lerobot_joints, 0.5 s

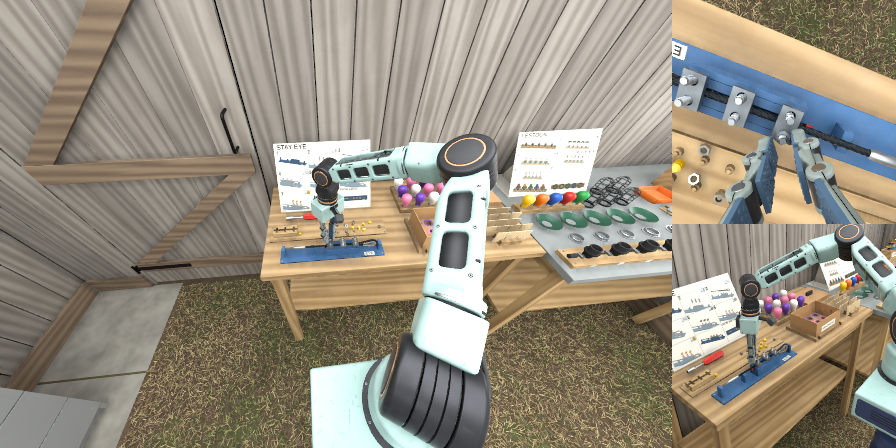R joints 33 66 66 97 -67 65 19, 545 91 81, 1 1 -100, -58 82 0, 18. Torso joints 438. Base. Camera -1 126 724, 68 -8 -73, -12 -99 0
{"j1.pos": 32.9, "j2.pos": 66.2, "j3.pos": 66.3, "j4.pos": 97.2, "j5.pos": -67.2, "j6.pos": 64.9, "j7.pos": 18.9, "grip.pos": 13, "t1.pos": 437.6, "forward.pos": 0.0, "left.pos": 0.0, "turn_left.pos": 0.0}

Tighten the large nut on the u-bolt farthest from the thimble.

{"j1.pos": 33.2, "j2.pos": 66.8, "j3.pos": 66.9, "j4.pos": 97.7, "j5.pos": -68.2, "j6.pos": 65.2, "j7.pos": 14.8, "grip.pos": 7, "t1.pos": 438.5, "forward.pos": 0.0, "left.pos": 0.0, "turn_left.pos": 0.0}
